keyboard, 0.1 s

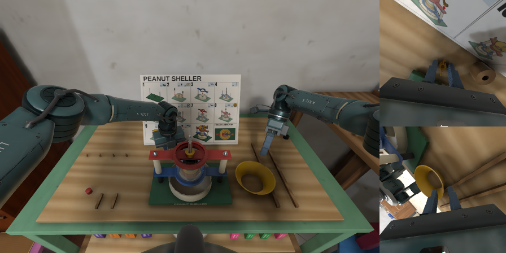R 271 453 399, -28 84 -47, 43 54 72, 25. L -79 524 450, 0 100 0, 94 0 34, 26. Base. Head 0 40. Camera 550, 0 64 77, 100 0 0

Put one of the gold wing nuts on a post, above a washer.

L> f1
